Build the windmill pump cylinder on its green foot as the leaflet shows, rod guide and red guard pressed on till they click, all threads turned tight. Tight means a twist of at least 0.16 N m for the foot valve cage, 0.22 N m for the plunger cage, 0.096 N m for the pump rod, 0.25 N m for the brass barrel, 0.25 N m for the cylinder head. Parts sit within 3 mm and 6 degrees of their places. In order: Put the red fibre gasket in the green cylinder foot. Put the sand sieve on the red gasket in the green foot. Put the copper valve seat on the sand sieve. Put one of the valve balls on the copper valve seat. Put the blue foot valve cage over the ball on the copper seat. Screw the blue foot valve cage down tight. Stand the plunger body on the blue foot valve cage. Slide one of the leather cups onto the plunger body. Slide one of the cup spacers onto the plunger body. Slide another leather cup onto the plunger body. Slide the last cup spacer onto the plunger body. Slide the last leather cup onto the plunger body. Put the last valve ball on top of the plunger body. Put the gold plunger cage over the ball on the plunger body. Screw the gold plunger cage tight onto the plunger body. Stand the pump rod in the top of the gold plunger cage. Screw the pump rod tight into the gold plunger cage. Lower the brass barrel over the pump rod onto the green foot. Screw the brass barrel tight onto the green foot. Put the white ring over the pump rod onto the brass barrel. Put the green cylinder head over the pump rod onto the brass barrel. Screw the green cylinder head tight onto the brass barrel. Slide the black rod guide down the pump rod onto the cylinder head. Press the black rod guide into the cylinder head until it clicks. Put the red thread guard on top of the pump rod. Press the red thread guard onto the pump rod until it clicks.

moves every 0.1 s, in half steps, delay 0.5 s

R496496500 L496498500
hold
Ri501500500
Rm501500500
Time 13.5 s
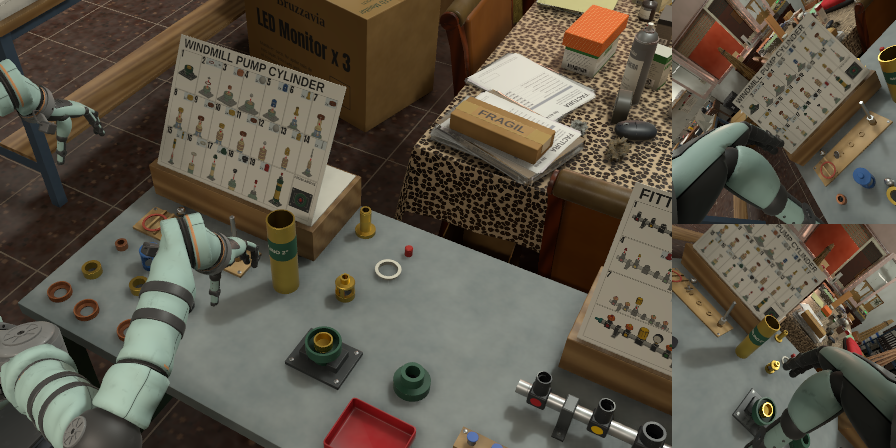C544 R457731462500600500551500586081t513490603i520589604m505590605e428706372 L383713530500600500449500414081t513510603i518411604m503410605e299675531

Ri502500500m502500500
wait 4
R496498504500498500500i500499500 L498494494500502500500
R482506525500490500500t500504501i500493501m500495500 L504486474500516500500
R466516549500482500500i500492501 L512476451500534500500
R452524574500472500500t500504501i500493501m500495500 L520468429500552498500
R442532594500466500500t500506500i500497500m500495500 L525462412500564498500
R438536601502462500500m500495500 L528462404500568500500
R438536601502462500500t500505501i500498500m500498500 L528464400498568500500
R436536601502462500500t500515501i500493501m500493500 L526468402498568500500
R434536601502460500500t500501500i500501500m500499500 L523474410498562500500
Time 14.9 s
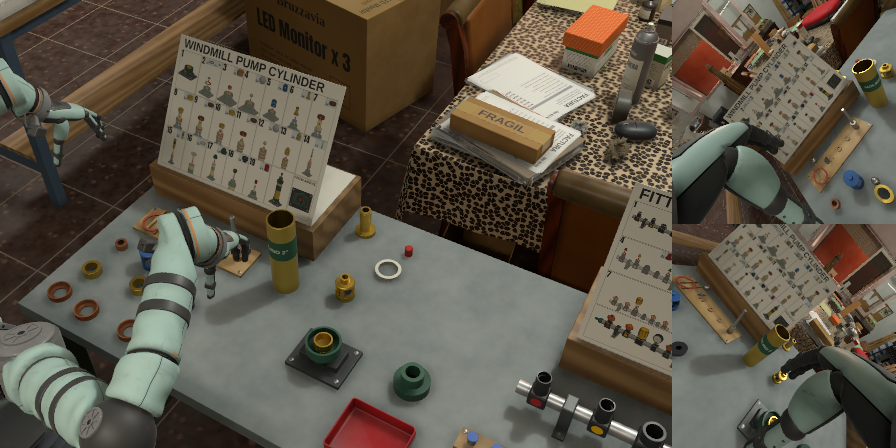C544 R453734470500600499542501591078t513493604i520582605m505585605e432706376 L385710522500600500434500425081t513510603i518411604m503410605e299675531

R436538603502462500500i500502500e538536623 L518488431498546498500
R436538603502462498500t500493499e526538622 L510500455498532498500
R434538601502462498500 L502504476498520500500
R436542601502462500500 L499504490500510500500
R438542601504462500500 L498502496
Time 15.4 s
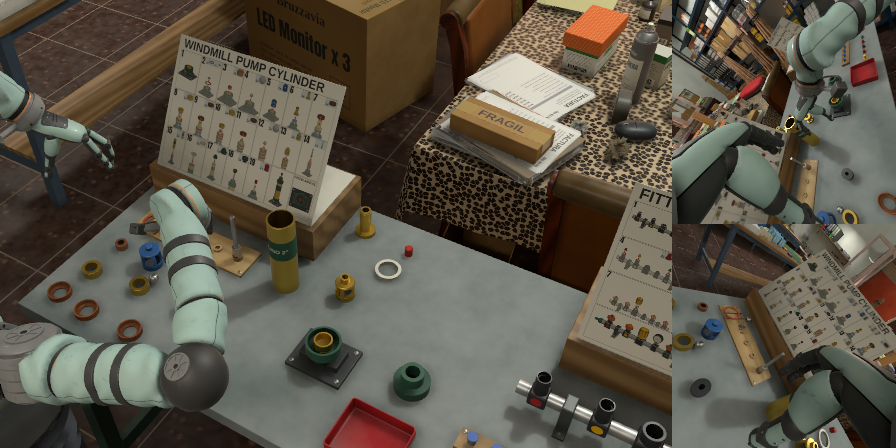C544 R436745498500600499507501600060t513505606i520576606m505578605e451712401 L394701496500600501402500479081t513510603i518411604m503410605e309678530

R438544599504462500500
R438546597502462500500 L496498498
R438548597502462498500
R438550597504462498500
R440554594504462500500
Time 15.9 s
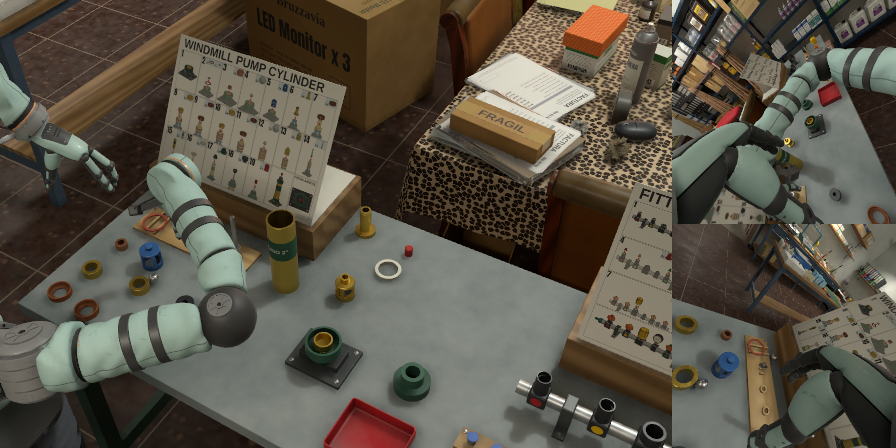C544 R419757527500600499471501596068t513499605i520579606m505580605e457724436 L396701488500600501400500502081t513510603i518411604m503410605e316681530

R449558582502466500500
R459558567502470498500
R475548540504480498500
R489532515504490498500
R498514502
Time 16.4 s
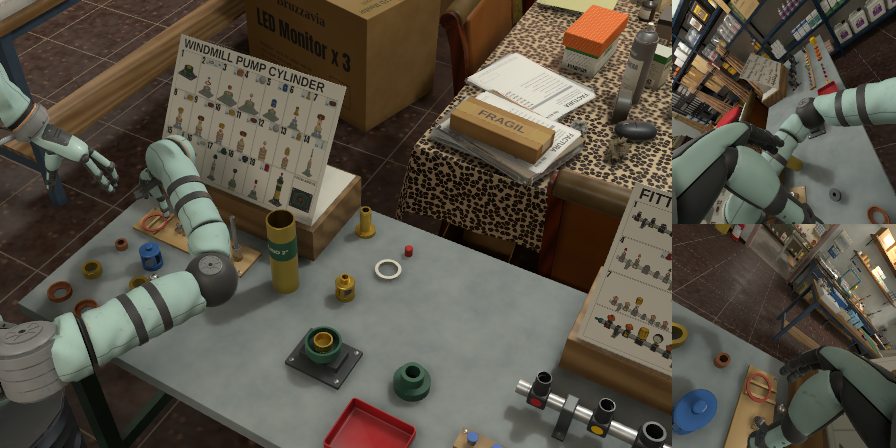C544 R403771554499600499438500578068t513499605i520579606m505580605e446737468 L396702488500600500400500502081t513510603i518411604m503410605e316681530

hold
hold
R498498498
hold
hold
